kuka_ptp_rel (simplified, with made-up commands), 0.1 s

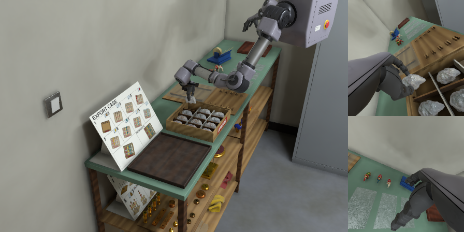R joints -47 140 122 8 -28 133, 508 -299 345, 0 0 -100, 100 0 0, 96, tips 15 -12 123, 26 105 124, 5 106 125, -16 106 122, -40 102 103. L joints 3 33 90 71 -73 -68, 442 364 114, 6 -7 -100, -46 89 -9, 15, tips 16 -27 124, 22 -68 125, 5 -45 62, -12 -43 55, -28 -41 51. Torso joints 670. Base. Camera -817 1705 1081, 62 -59 -51, -69 -72 0

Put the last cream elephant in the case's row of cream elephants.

L: PTP_REL {A1 0.32, A2 -0.18, A3 -0.32, A4 0.02, A5 -0.34, A6 -0.20}
L: GRIP(0.1)
